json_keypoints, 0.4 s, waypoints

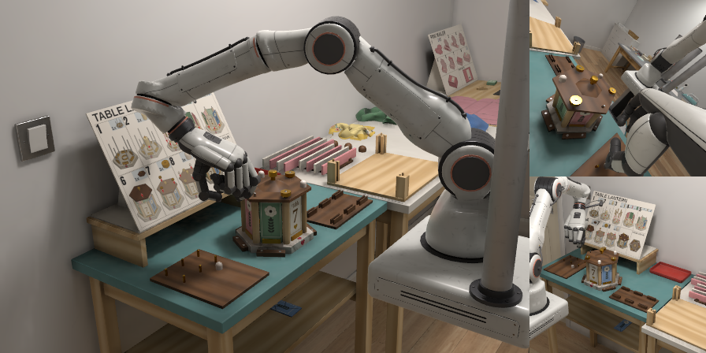R 560 162 151, -4 -4 -100, -87 -49 6, 15, tips 24 41 155, 24 93 157, 9 62 105, -14 57 94, -30 55 84. Base. Camera -338 1160 720, 58 -73 -35, -79 -61 -3
{"arm": {"points": [565.5, 166.7, 271.2, 575.5, 170.4, 150.4, 545.0, 153.2, 152.4], "thumb": [23.8, 41.0, 155.0], "index": [24.3, 92.9, 156.6], "middle": [8.9, 61.8, 105.2], "ring": [-14.2, 57.1, 93.6], "little": [-30.3, 55.3, 84.4]}, "base": [0.0, 0.0, 0.000]}

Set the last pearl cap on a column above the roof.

{"arm": {"points": [553.1, 219.7, 205.6, 563.2, 223.9, 84.8, 530.5, 211.3, 86.8], "thumb": [23.8, 41.3, 154.7], "index": [24.9, 92.6, 156.5], "middle": [8.8, 62.0, 105.5], "ring": [-14.3, 57.2, 93.4], "little": [-30.3, 55.9, 84.0]}}
